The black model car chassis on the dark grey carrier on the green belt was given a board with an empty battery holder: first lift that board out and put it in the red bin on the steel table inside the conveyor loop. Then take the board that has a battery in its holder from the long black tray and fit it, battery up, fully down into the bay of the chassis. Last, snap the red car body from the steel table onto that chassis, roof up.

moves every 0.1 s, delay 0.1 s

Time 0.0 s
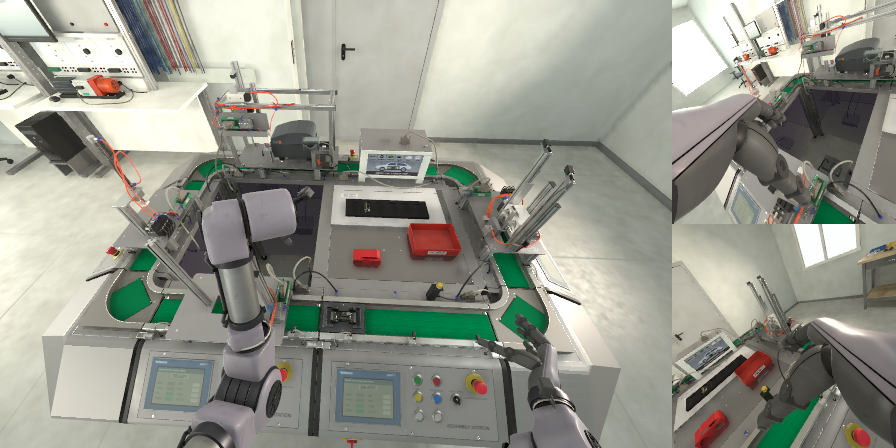C549 R601651300466552579591497541096t515488623i526605624m505606625r484606622l460602603e602640172 L465613349508597523577509437096t515512623i526395624m505394625r484394622l460398603e466630268 E503549

hold
E510503
E536512
E569523
E597533
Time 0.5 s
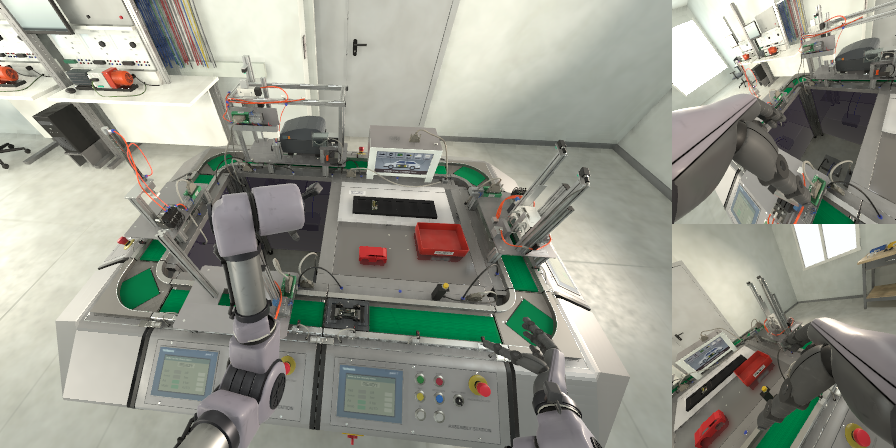C550 R599650295470552580593497537096t515488623i526605624m505606625r484606622l460602603e595640167 L465613350509597523574509434096t515512623i526395624m505394625r484394622l460398603e462630269 E510551

E607536
E597532
E568522
hold
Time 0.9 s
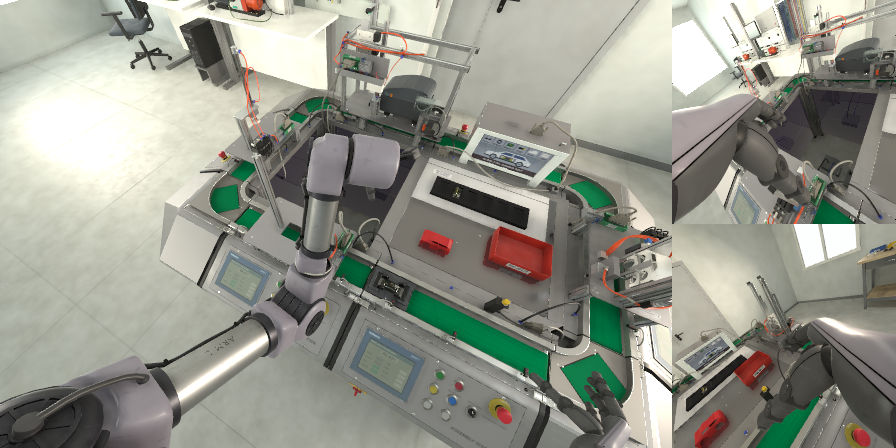C558 R620648253503552586600497498096t515488623i526605624m505606625r484606622l460602603e566637136 L517610355517597518543509410096t515512623i526395624m505394625r484394622l460398603e484627282 E533559

hold
hold
hold
hold
hold
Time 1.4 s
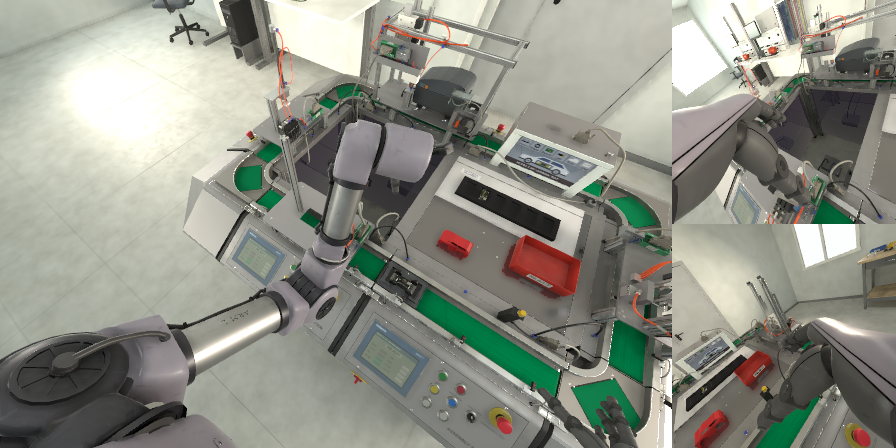C560 R618647235515552584599497484096t515488623i526605624m505606625r484606622l460602603e549636127 L530609350519597515530509405096t515512623i526395624m505394625r484394622l460398603e487626282 E536560

hold
B501495497
B503485490
B506471481
B509459474
B511449467
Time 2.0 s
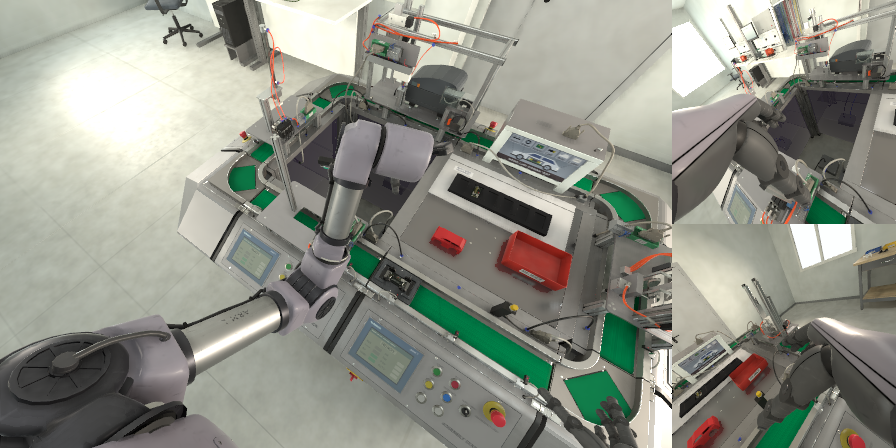C560 R623648233515551584599498484096t515488623i526605624m505606625r484606622l460602603e555637124 L536610349519597515529509405096t515512623i526395624m505394625r484394622l460398603e496627280 E536560

B512441462
B512437460
B513435458
B512436459
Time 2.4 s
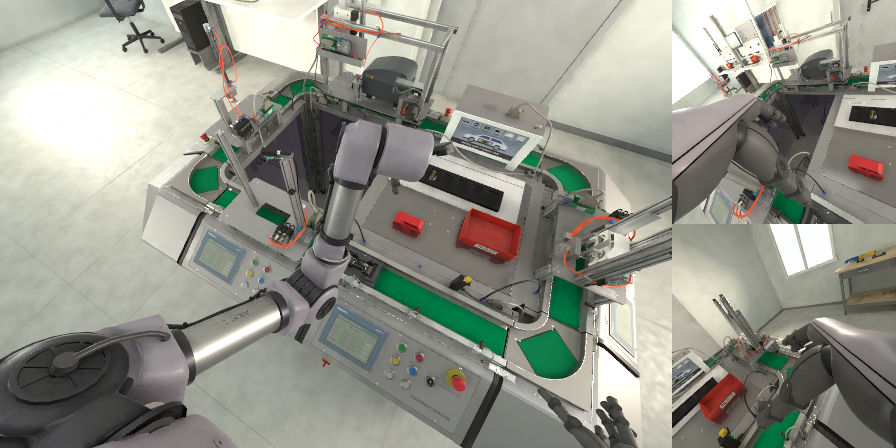C560 R625643233517551584598497481096t515488623i526605624m505606625r484606622l460602603e555633124 L541605351520597515527509404096t515512623i526395624m505394625r484394622l460398603e500623282 E536560

B511441462
B510449467
B509457472
B507470480
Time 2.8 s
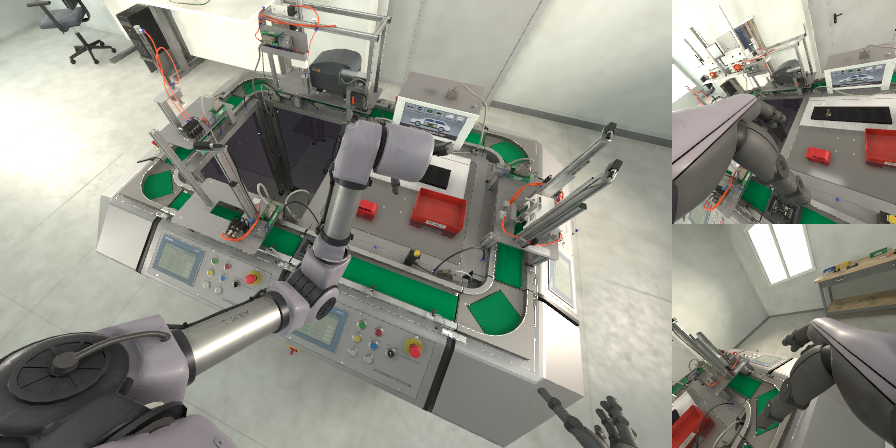C560 R627644231516552584598497483096t515488623i526605624m505606625r484606622l460602603e557634123 L541607347519597515528509405096t515512623i526395624m505394625r484394622l460398603e499624279 E536560

B504482488
hold
hold
hold
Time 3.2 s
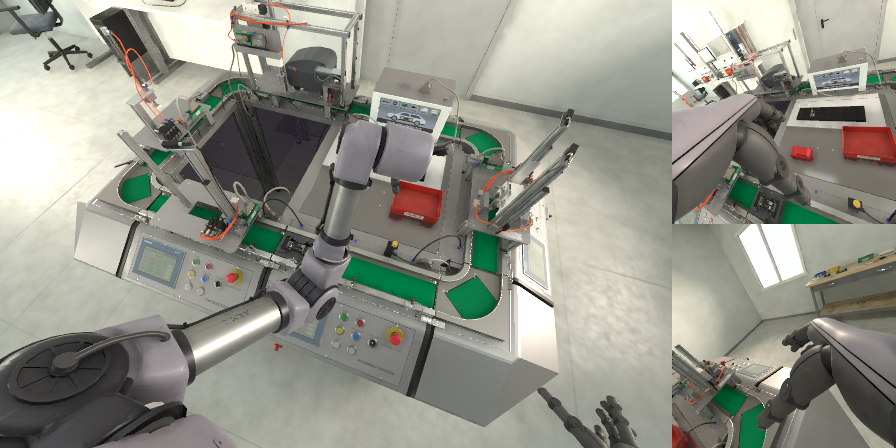C560 R618651234515552584599497484096t515488623i526605624m505606625r484606622l460602603e549641126 L530614350519597515530509405096t515512623i526395624m505394625r484394622l460398603e487631282 E536560

hold
hold
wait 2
Lm500504500
Lm500524497r501516501l501505502
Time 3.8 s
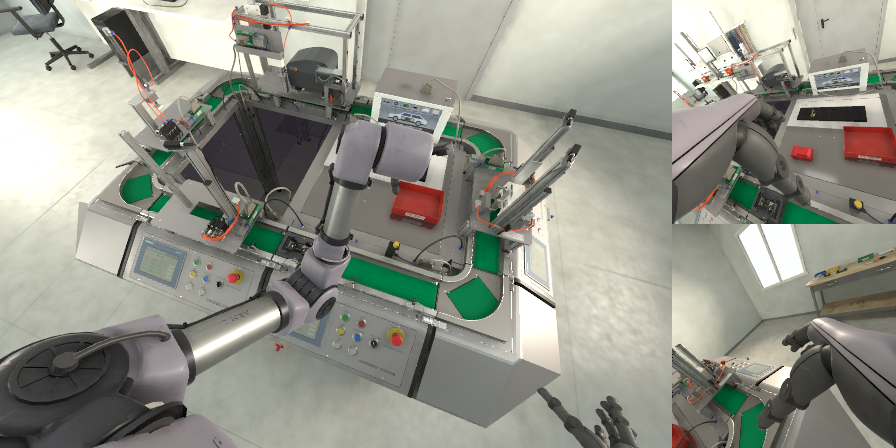C560 R619651234515552584599497484096t515488623i526605624m505606625r484606622l460602603e550641126 L531614350519597515530509405096t515512623i526395624m505394625r484394622l460398603e488631282 E536560

Lm500551480r504544492l506528506
Li500501500m500555456r505562465l512557490
Lm500535456r503548448l511558462
Lm500513472r501523457l506534454
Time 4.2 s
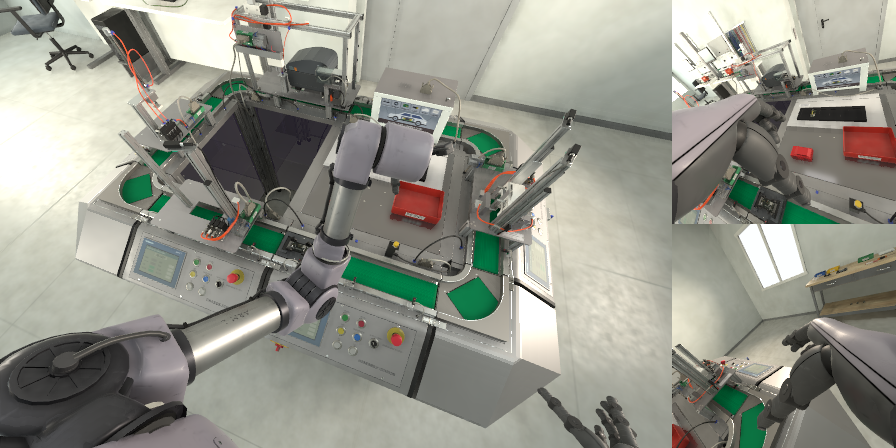C560 R619651234515552584599497484096t515488623i526605624m505606625r484606622l460602603e550641126 L531614350519597515530509405074t515512623i526396625m505451595r489450602l470443604e488631281 E536560

Ll501508469
Lm500501495r500501493l499499488
Lr500499495l500500495
L500501501
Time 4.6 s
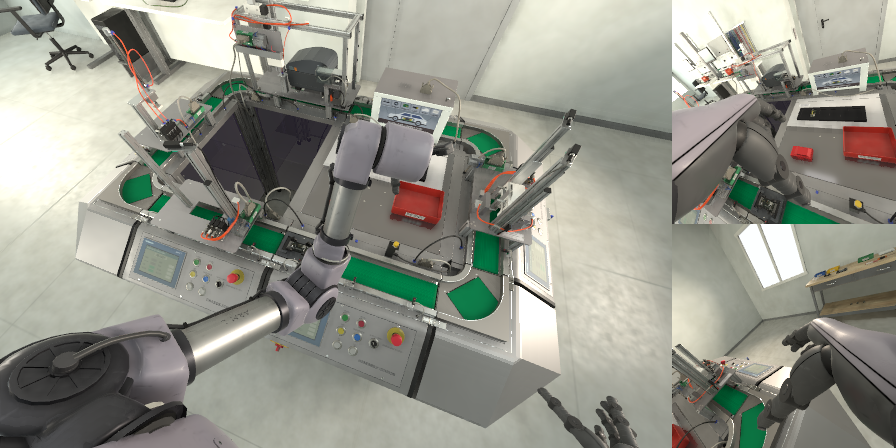C560 R619651234515552584599497484096t515488623i526605624m505606625r484606622l460602603e550641126 L531614350519597515530509405071t515512623i526396624m505456576r489461569l473462562e488631282 E536560

L499503503501498500500r500499498
L497508505502496499500
L496513508503493499500
L493517512505491499500
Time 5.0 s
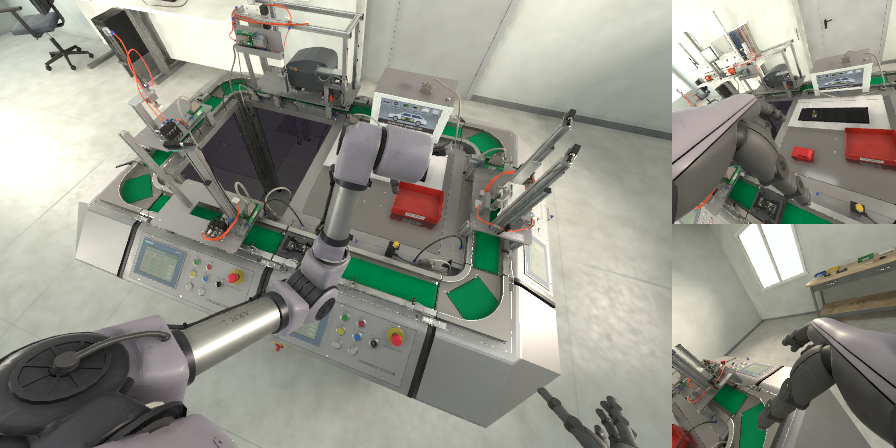C560 R619651234515552584599497484096t515488623i526605624m505606625r484606622l460602603e550641126 L530616351519597518534510406071t515512623i526396624m505456574r489460566l473463560e487633280 E536560

L491521514507489499500
L488526516508487498500
L487530517510486498500
L484533518513486498500
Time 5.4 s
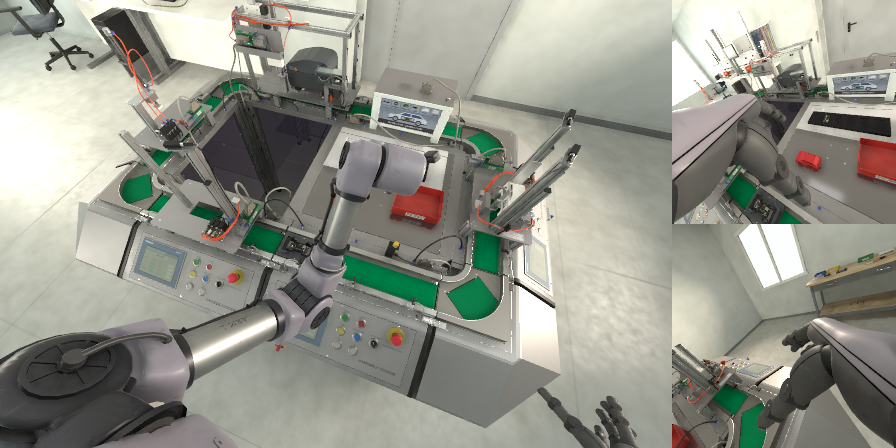C560 R619651234515552584599497484096t515488623i526605624m505606625r484606622l460602603e550641126 L526625358518594530549518415071t515512623i526396624m505456574r489460566l473463560e483638276 E536560

L483536516515487499500
L481538514517488499500
L480541512519490498500
L480542508520493498500
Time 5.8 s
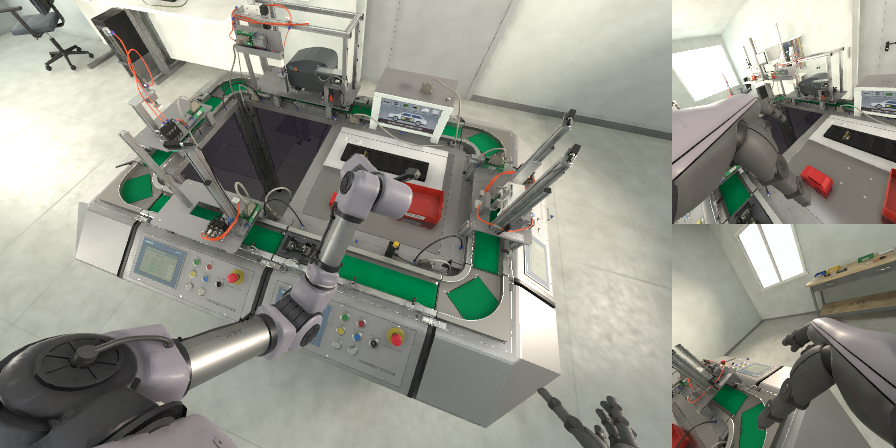C560 R619651234515552584599497484096t515488623i526605624m505606625r484606622l460602603e550641126 L519640365512585552564534430071t515512623i526396624m505456574r489460566l473463560e476647266 E536560

L482546503521497499500
L486544498522501498500
L491531497523505496500
L496508501526509495500
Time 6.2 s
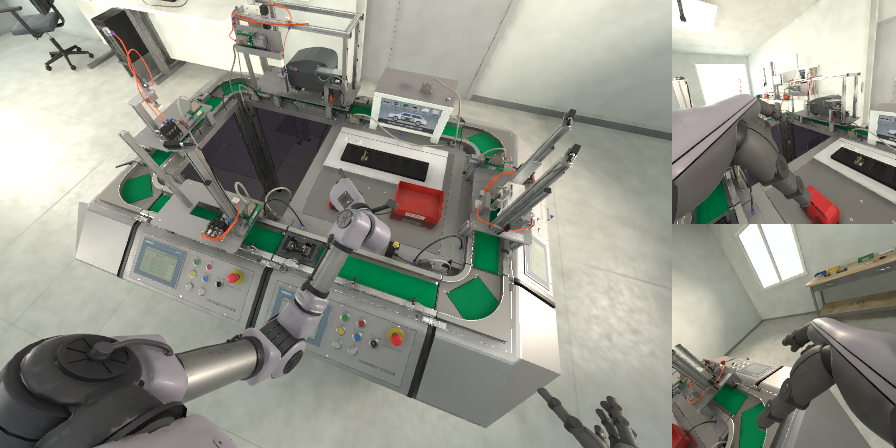C560 R619651234515552584599497484096t515488623i526605624m505606625r484606622l460602603e550641126 L512657367513565575567550445071t515512623i526396624m505456574r489460566l473463560e467654254 E536560

L504484506529512493500
L512471507529516493500
L519470503526521493500
L524475497521526495500
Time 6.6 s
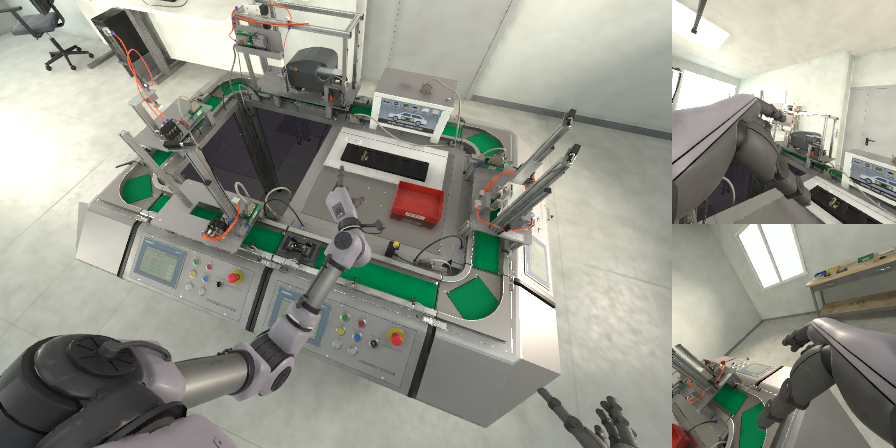C560 R619651234515552584599497484096t515488623i526605624m505606625r484606622l460602603e550641126 L515650370534530589562564455071t515512623i526396624m505456574r489460566l473463560e463656250 E536560

L530482492516530496500
L534490489509533498500
L535500486502534501500
L532510484494534504500e495501503
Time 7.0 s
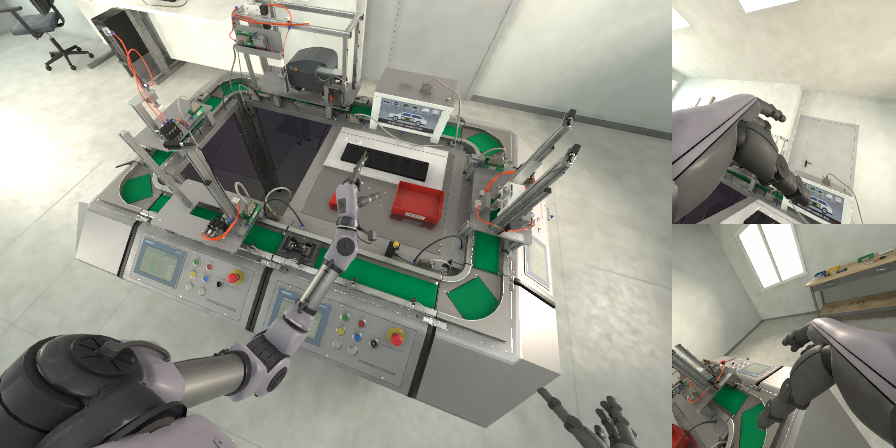C560 R619651234515552584599497484096t515488623i526605624m505606625r484606622l460602603e550641126 L530643365571512569543571444071t515512623i526396624m505456574r489460566l473463560e461656251 E536560

L526522483487531506500e496501503
L519531484480526509500e495501504
L509538486475520512500
L499543488472513515500
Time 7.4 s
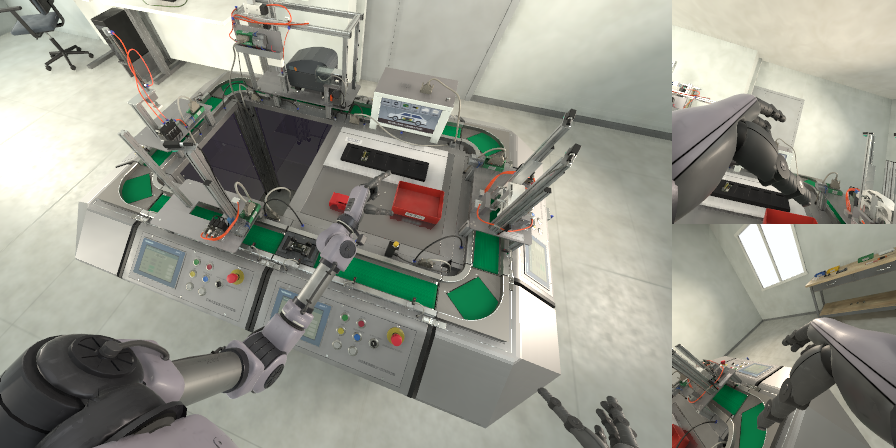C560 R619651234515552584599497484096t515488623i526605624m505606625r484606622l460602603e550641126 L540652357589528535511561422071t515512623i526396624m505456574r489460566l473463560e460656252 E536560

L489548491469507516500
L480547495468499517500
L471544498468491518500
L463540499470485518500
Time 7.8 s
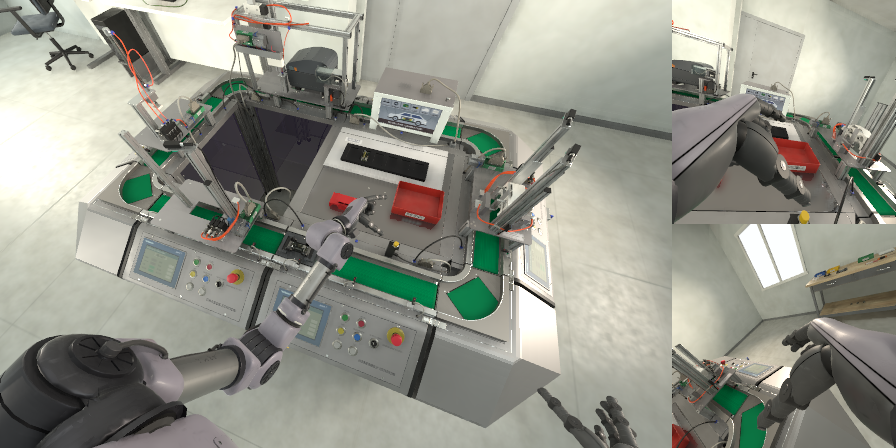C560 R619651234515552584599497484096t515488623i526605624m505606625r484606622l460602603e550641126 L534675352580559504493516402071t515512623i526396624m505456574r489460566l473463560e457657254 E536560

L456536500473479518500
L452529501477475518500
L449522502480471517500
L448516502484469516500
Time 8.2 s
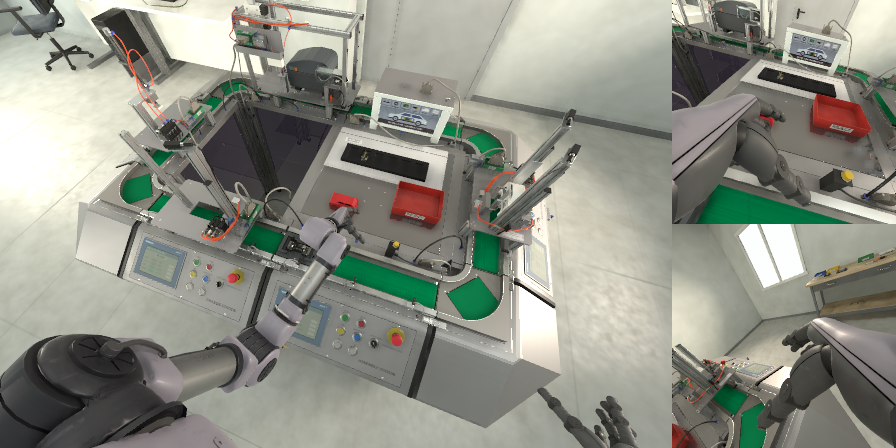C560 R619651234515552584599497484096t515488623i526605624m505606625r484606622l460602603e550641126 L515690352562578501525481405071t515512623i526396624m505456574r489460566l473463560e455657255 E536560

L449509501489468515500
L450504499493468514500
L452499498496469513500
L456495497498471512500
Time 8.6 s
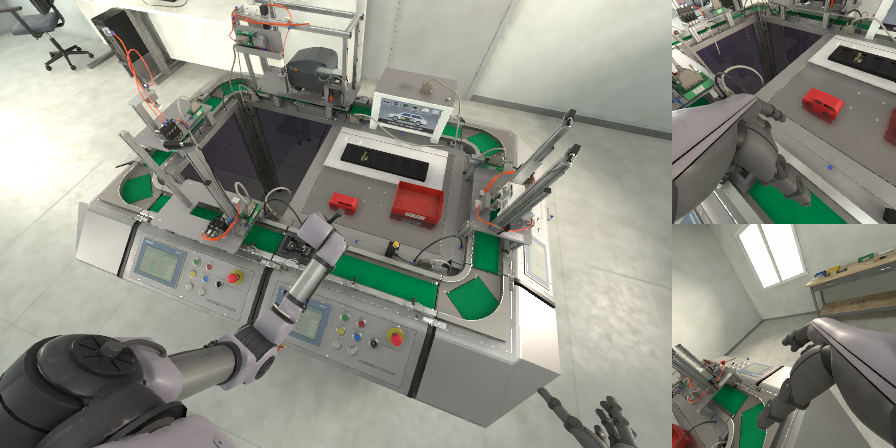C560 R619651234515552584599497484096t515488623i526605624m505606625r484606622l460602603e550641126 L492694353542590513568478430071t515512623i526396624m505456574r489460566l473463560e453657256 E536560

L461492496500474511500
L466491496502476510500
L472491496503479508500
L477491496503482507500
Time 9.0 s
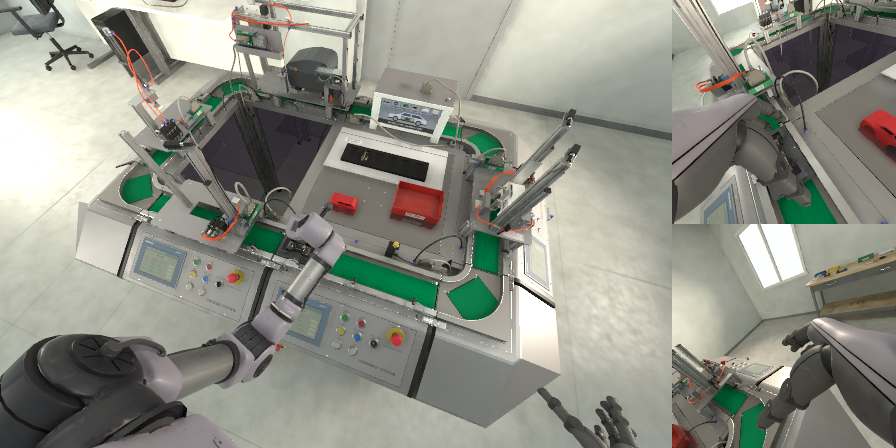C560 R619651234515552584599497484096t515488623i526605624m505606625r484606622l460602603e550641126 L475691351521594526591491461071t515512623i526396624m505456574r489460566l473463560e453657256 E536560

L482492496503486506500
L486493496503489505500
L490495497502492503500
hold
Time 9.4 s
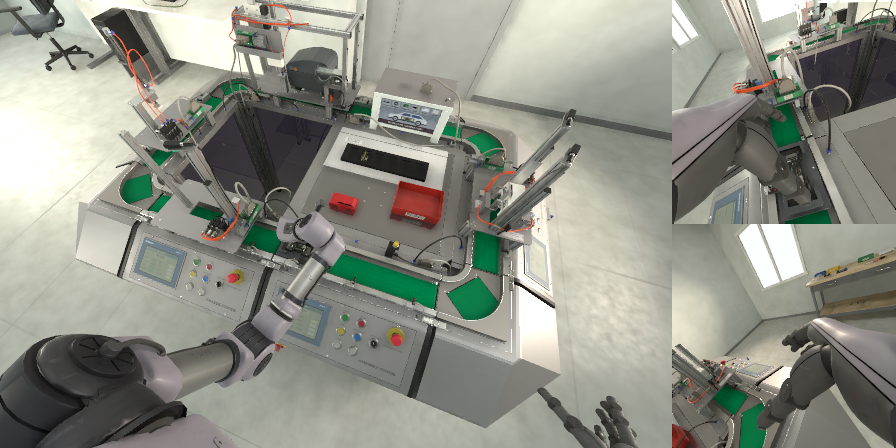C560 R619651234515552584599497484096t515488623i526605624m505606625r484606622l460602603e550641126 L467687350509594533598499478071t515512623i526396624m505456574r489460566l473463560e453657257 E536560

L499500500
L500500500
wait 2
L500507501497500501500t500498501i499507501
L500516501493500502500t500495501i499510501
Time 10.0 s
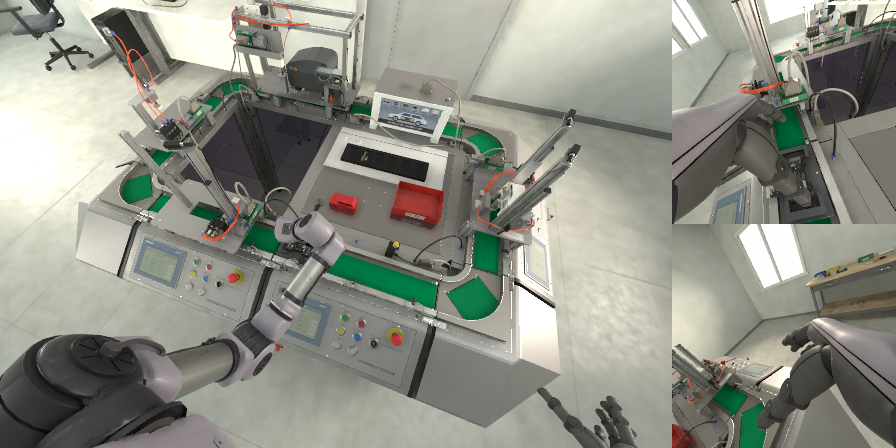C560 R619651234515552584599497484096t515488623i526605624m505606625r484606622l460602603e550641126 L466687350507594533598500481071t515512623i526396624m505456574r489460566l473463560e453657258 E536560

L501525502489500503500t500491501i499512501
L501532503486500504500t500489501i499511500
L500534503485500504500t500488501i499511500
L500530502487500504500i499511500
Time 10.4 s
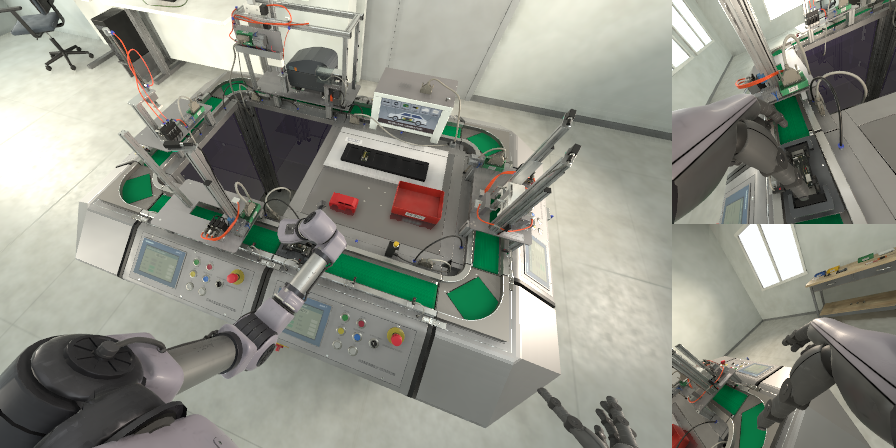C560 R619651234515552584599497484096t515488623i526605624m505606625r484606622l460602603e550641126 L466699350502599517598501481053t515502626i524411626m505456574r489460566l473463560e455655265 E536560

L500524501490500503500t500496498i500505500
L501519501492500502500t500495499i500505500
L500512501494500501500t500492500i500504500
L500506501t500494500i500501500
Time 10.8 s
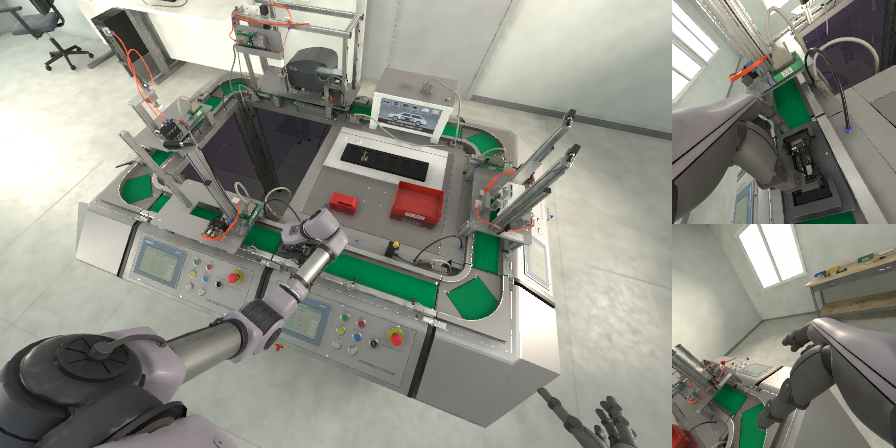C560 R619651234515552584599497484096t515488623i526605624m505606625r484606622l460602603e550641126 L466708350498600503598503481041t515494624i524419626m505456574r489460566l473463560e458652271 E536560

L500502500499500500500t500490500i499511499m500500499r500500499l500500499
Lt500502500i500501500m500501500r500500501
Lt499500500
Lt500501500i500497500r500500501
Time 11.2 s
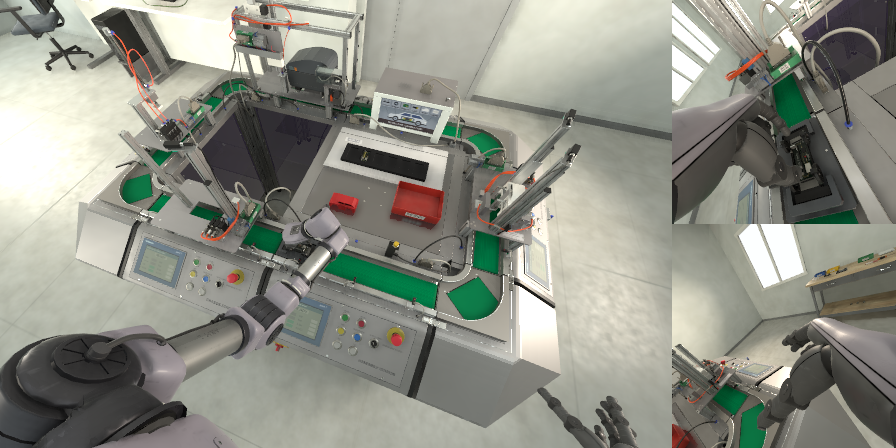C560 R619651234515552584599497484096t515488623i526605624m505606625r484606622l460602603e550641126 L466709350497600501598503481030t515486624i523426625m505456574r489460565l473463559e458652271 E536560

Lt500496500i500498500l500500501
Lm500499500
hold
Lt500499500
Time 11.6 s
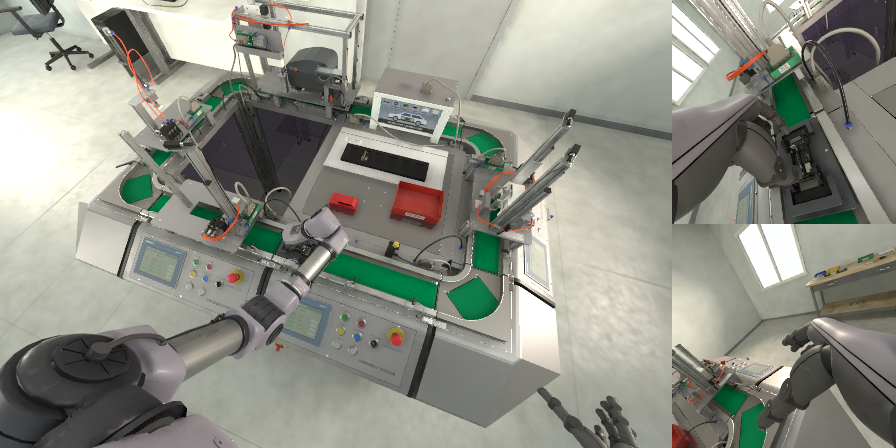C560 R619651234515552584599497484096t515488623i526605624m505606625r484606622l460602603e550641126 L466709350498600501598503481031t515485625i523422625m505456574r489460567l473463560e458652271 E536560

L499501499
L497508495
L494515491500499500500
L495519491
L496518494
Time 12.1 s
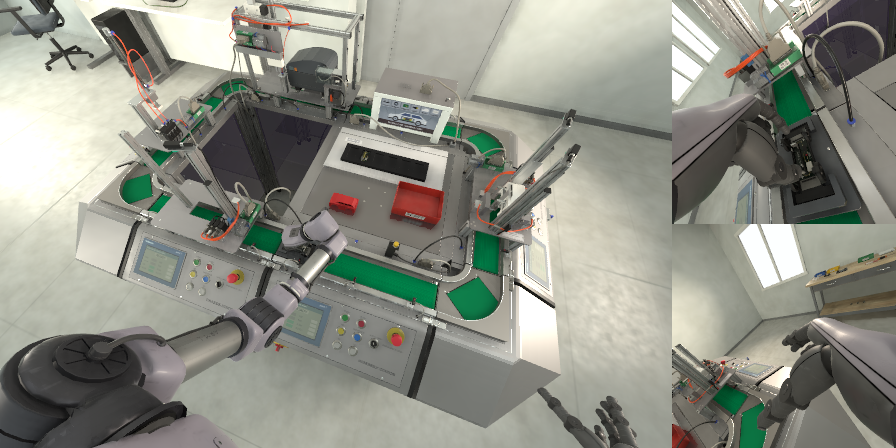C560 R619651234515552584599497484096t515488623i526605624m505606625r484606622l460602603e550641126 L464713347498600501598503481031t515485625i523422625m505456574r489460567l473463560e457653269 E536560

L499515498
L499512499
L500509500
L500506500
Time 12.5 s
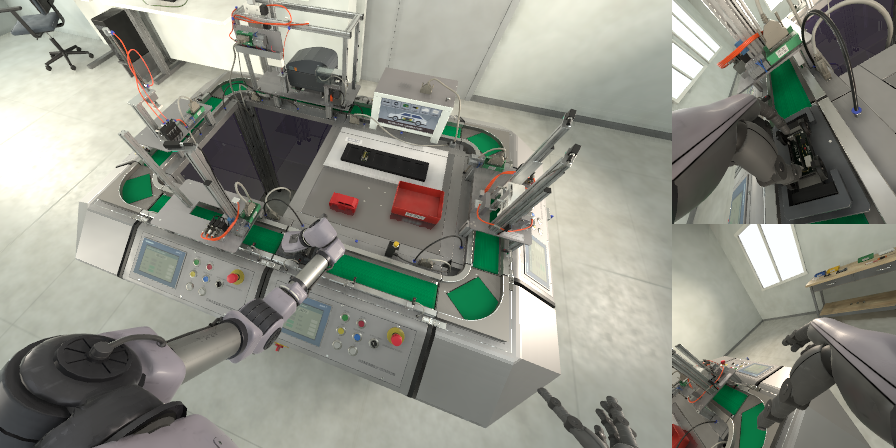C560 R619651234515552584599497484096t515488623i526605624m505606625r484606622l460602603e550641126 L464719346498600501598503481031t515485625i523422625m505456574r489460567l473463560e457653269 E536560

L500504500
Li500501500
L500501500
hold
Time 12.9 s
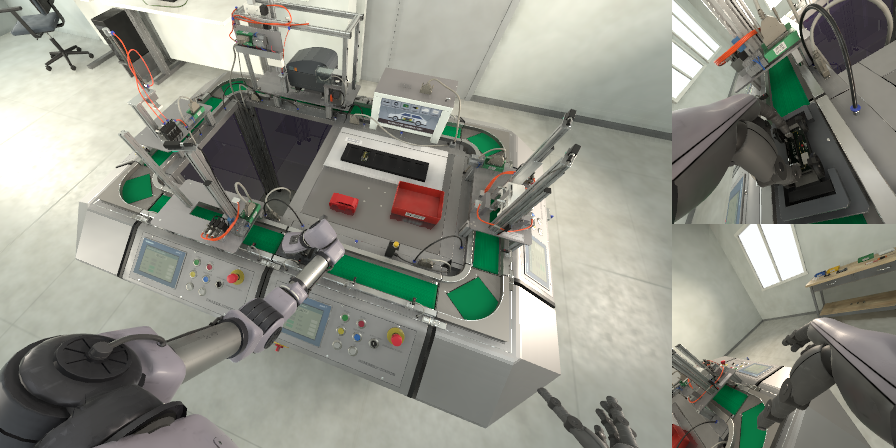C560 R619651234515552584599497484096t515488623i526605624m505606625r484606622l460602603e550641126 L464721347498600501598502481032t515485624i523421626m505456574r489460567l473463560e457653269 E536560

Lt501498500i500502500
Lt501492499i500508499m500500498r500500498l500500498
L500502500t501487498i499513498m500500497r500500497l500500497
Lt501485498i499514498m500500497r500500497
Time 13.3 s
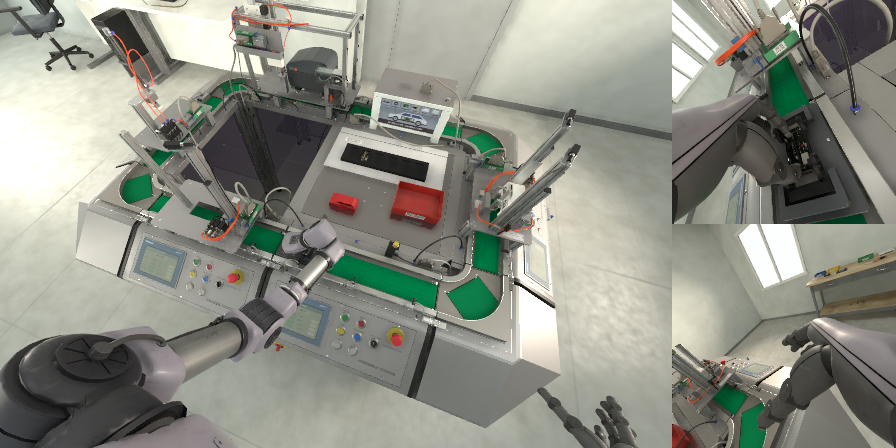C560 R619651234515552584599497484096t515488623i526605624m505606625r484606622l460602603e550641126 L464721347498600501598502481030t515485624i523423625m505456573r489460566l473463559e457653270 E536560

Lt502484498i499514498m500500497r500500497l500500497
Lm500500497r500500497
Lm500500497r500500497l500500498
L499500499m500500497r500500497l500500498
